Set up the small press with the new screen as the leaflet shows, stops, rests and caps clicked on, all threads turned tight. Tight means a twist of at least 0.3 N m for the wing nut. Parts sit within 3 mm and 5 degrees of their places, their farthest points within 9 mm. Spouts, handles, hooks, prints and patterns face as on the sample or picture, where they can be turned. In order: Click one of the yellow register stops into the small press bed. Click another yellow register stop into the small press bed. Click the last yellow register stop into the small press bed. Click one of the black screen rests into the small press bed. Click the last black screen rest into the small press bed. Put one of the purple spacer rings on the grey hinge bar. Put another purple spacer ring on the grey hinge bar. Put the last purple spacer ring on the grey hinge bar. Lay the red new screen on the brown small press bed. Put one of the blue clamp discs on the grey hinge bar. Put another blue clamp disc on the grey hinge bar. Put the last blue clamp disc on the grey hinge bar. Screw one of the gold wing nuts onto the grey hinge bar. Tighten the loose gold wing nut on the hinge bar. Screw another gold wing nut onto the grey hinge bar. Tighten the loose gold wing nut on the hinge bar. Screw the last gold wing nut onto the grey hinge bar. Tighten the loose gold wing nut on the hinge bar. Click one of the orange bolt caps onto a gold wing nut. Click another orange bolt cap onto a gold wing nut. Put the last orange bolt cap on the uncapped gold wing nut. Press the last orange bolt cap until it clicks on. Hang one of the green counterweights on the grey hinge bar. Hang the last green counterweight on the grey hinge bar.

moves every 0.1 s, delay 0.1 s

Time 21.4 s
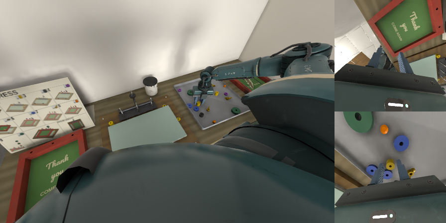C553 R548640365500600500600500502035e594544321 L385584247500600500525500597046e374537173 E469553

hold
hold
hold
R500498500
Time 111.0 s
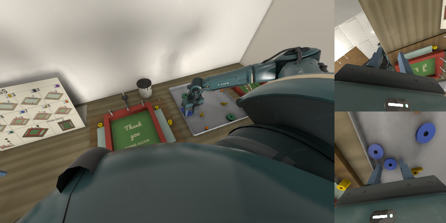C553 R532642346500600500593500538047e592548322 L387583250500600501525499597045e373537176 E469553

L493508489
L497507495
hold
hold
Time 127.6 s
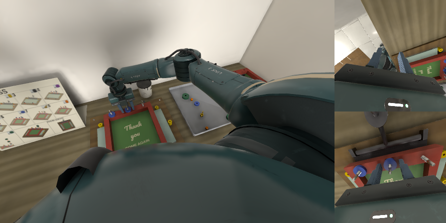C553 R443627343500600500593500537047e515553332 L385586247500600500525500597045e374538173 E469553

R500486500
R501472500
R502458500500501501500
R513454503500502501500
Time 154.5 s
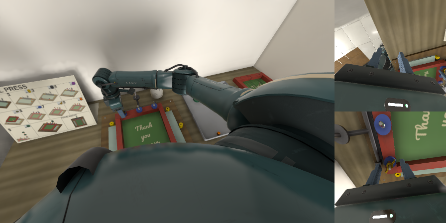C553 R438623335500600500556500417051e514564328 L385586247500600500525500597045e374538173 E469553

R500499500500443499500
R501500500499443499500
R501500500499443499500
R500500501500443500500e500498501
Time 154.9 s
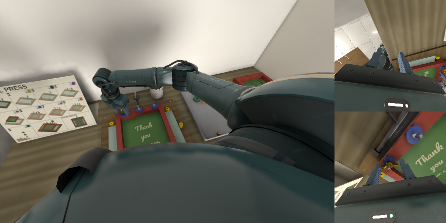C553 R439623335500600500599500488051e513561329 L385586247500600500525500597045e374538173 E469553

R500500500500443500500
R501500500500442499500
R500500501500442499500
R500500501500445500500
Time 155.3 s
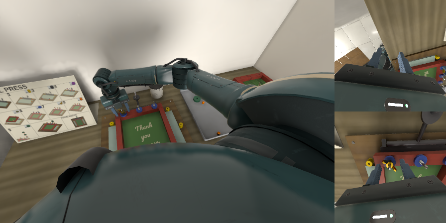C553 R439623335500600500574500567051e513559330 L385586247500600500525500597045e374538173 E469553

R500500500500449500500
R500500501500460499500
R500500500500479499500
R500500500
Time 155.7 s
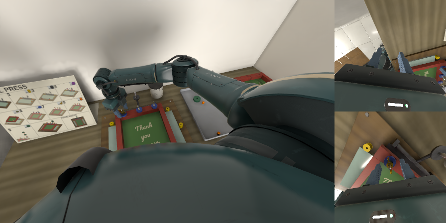C553 R439623335500600500528500596051e513557330 L385586247500600500525500597045e374538173 E469553

hold
R500500501500500500500
hold
hold
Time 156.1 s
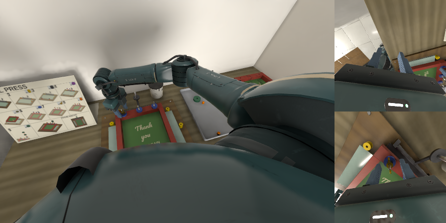C553 R439623335500600500526500596051e513557330 L385586247500600500525500597045e374538173 E469553

R500500499500500500460
R500500499500500500460
R500500500500500500460
R500500500500500500460
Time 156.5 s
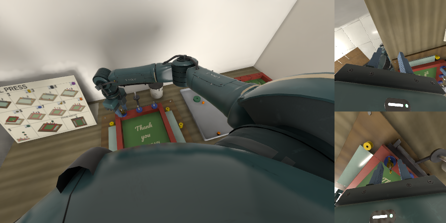C553 R439623335500600500526500596031e513557330 L385586247500600500525500597045e374538173 E469553

hold
hold
hold
hold
R500500500500506500500
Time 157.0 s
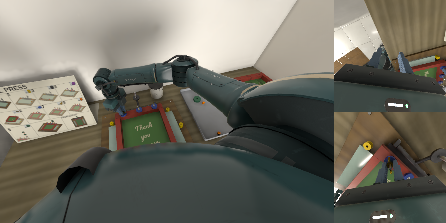C553 R439623335500600500526500596016e513557330 L385586247500600500525500597045e374538173 E469553

R500500500500521500500
R499500499500536501500
R499500499500548501500
R499500499500554501500
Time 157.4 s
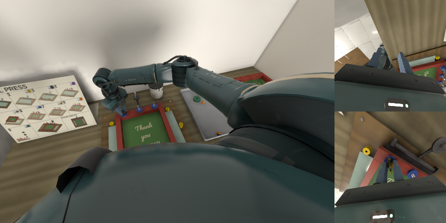C553 R439623335500600500560500580016e513558330 L385586247500600500525500597045e374538173 E469553

R500500499500556501500e501509498
R500500500500555501500
R500500500500556501500
R500500500500556500500
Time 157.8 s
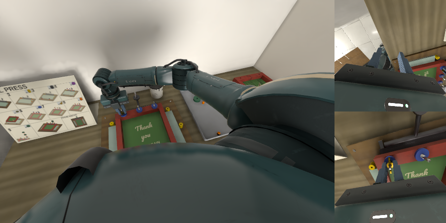C553 R438623335500600500599500511016e513561329 L385586247500600500525500597045e374538173 E469553

R500500499500556500500
R500500499500556501500
R500500499500556501500
R500500499500556500500
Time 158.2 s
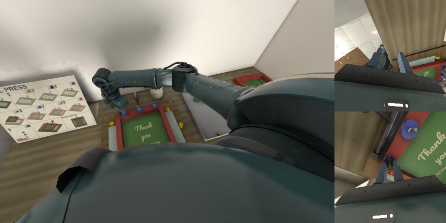C553 R438623335500600500581500442016e513563328 L385586247500600500525500597045e374538173 E469553

R500500499500556500500
R501500499501556500500
R501500499501556500500e501510496
R501500499501556501500
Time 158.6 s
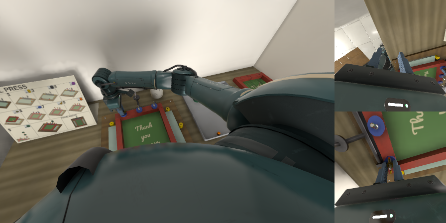C553 R438623335500600500501500400016e513566327 L385586247500600500525500597045e374538173 E469553

R501500499501556500500
R501500499500556500500
R501500498500556500500
R501500498500556500500
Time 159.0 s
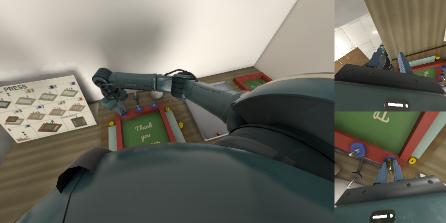C553 R438623336500600500427500432016e513570325 L385586247500600500525500597045e374538173 E469553

R501500498500555500500
R501500498500555500500e498512493
R501500498500556500500
R501501498500556501500
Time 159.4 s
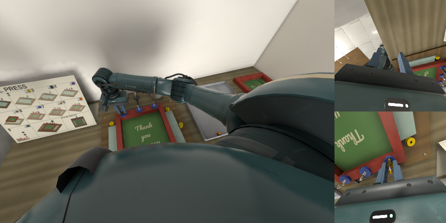C553 R438623336500600500400500508016e512574323 L385586247500600500525500597045e374538173 E469553

R500501498500556501500
R500501498500556501500
R500501498500556501500
R500501498500554501500
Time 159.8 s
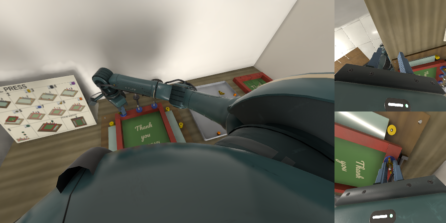C553 R438623336500600500431500572016e512577321 L385586247500600500525500597045e374538173 E469553

R500501498500550500500
R500501498500539500500
R500501498500521500500
hold
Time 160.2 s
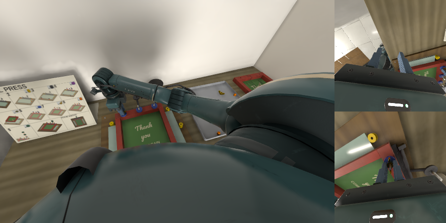C553 R438623335500600500499500600016e510580318 L385586247500600500525500597045e374538173 E469553

hold
R500501499500499500535
hold
hold
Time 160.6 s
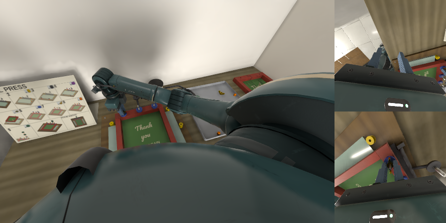C553 R438623335500600500501500600022e510580318 L385586247500600500525500597045e374538173 E469553

hold
hold
hold
R500499500500499500500
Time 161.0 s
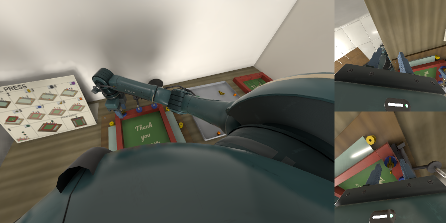C553 R438623335500600500501500600051e510580318 L385586247500600500525500597045e374538173 E469553

R500499500500487500500e500500499
R500500500500471500500
R499501500500457500500
R500500501500449500500
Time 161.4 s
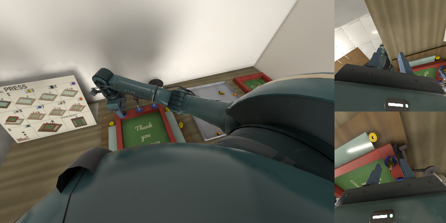C553 R438623335500600500480500598051e511580318 L385586247500600500525500597045e374538173 E469553

R500499501500445500500
R499499500499444500500
R499500500499444499500
R499500500500444499500
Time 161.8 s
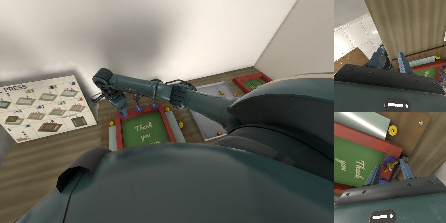C553 R438623335500600500411500546051e512574323 L385586247500600500525500597045e374538173 E469553

R499500500500444500500
R500500500500444500500
R500500500500444500500
R500500499499444500500e501495503
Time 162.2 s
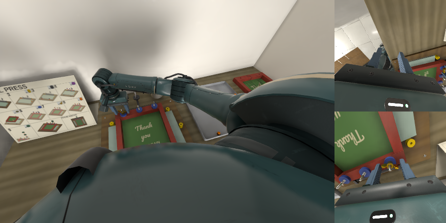C553 R438623335500600500406500465051e513570325 L385586247500600500525500597045e374538173 E469553

R499499499499444500500
R500500500500444499500
R500500500500444499500
R500500500500444500500
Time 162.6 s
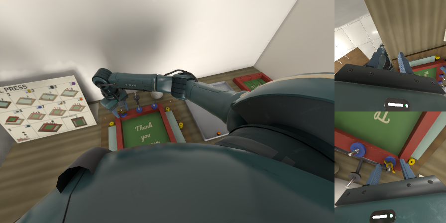C553 R438623335500600500463500407051e513567327 L385586247500600500525500597045e374538173 E469553

R500499500500444500500
R500500499500444500500
R500500500499444499500
R501500500499444499500
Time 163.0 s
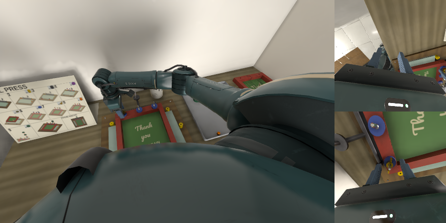C553 R438623335500600500543500410051e513564328 L385586247500600500525500597045e374538173 E469553

R500499500500444500500e501497502
R501500500500444500500
R500500500500444499500
R500500500500444499500
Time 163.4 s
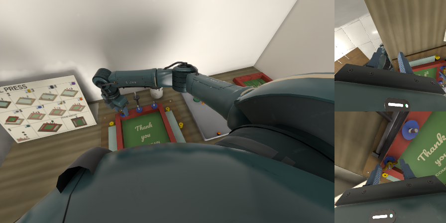C553 R438623335500600500596500471051e513561329 L385586247500600500525500597045e374538173 E469553

R500500500500444499500
R501500500499444500500
R500499501499444500500
R500500501500445499500
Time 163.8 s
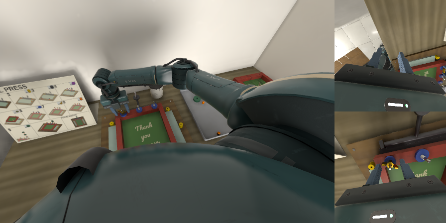C553 R438623335500600500586501552051e513559330 L385586247500600500525500597045e374538173 E469553

R500500500500448499500
R500500500500453500500
R500500501500469500500
hold
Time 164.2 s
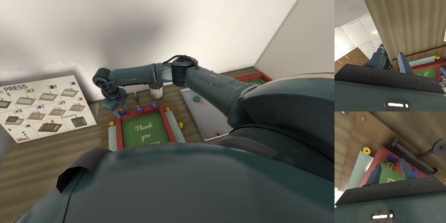C553 R438623335500600500530500595051e513557331 L385586247500600500525500597045e374538173 E469553

R500500500500498500500
hold
R500500500500500500460
R500500500500500500460
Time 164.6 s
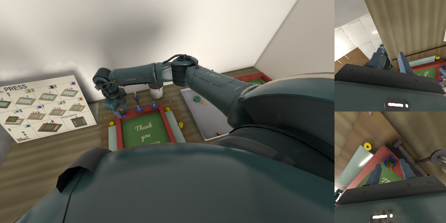C553 R438623335500600500525500597051e513557331 L385586247500600500525500597045e374538173 E469553

R500500500500500500460
R500500500500501500464
hold
R500500500500500500500
